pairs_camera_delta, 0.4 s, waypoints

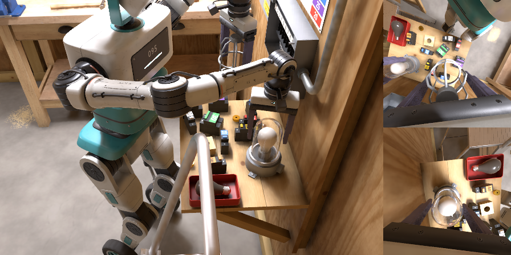R 231 27 1091, 1 72 69, -98 -13 16, 95. L 140 -218 1172, 1 73 69, -50 -59 63, 106. Base. Camera 902, -2 -73 -69

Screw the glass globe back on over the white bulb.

R: position x=+0 y=+1 z=+0 rotation rx=-0.8 ry=-21.8 rz=-21.1 grip=-22 | L: position x=+0 y=+0 z=+0 grip=-12 | base forward=+0 left=+0 turn_left=+0.0
